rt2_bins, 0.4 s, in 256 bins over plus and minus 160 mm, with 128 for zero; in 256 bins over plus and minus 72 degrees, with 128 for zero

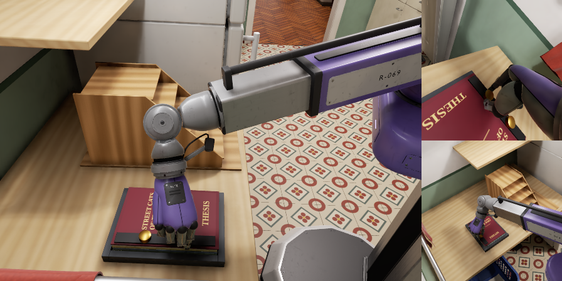R 453 465 56, 0 0 -100, -63 78 0, 2, tips 14 31 121, 16 64 123, 6 33 78, -8 29 71, -16 30 61. Base. Camera 288 774 576, 29 -73 -62, -92 -40 4

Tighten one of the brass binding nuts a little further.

0 128 128 128 128 128 109 255 130 136 123 129 120 123 128 128 124 128 127 125 128 129 127 128 128 128
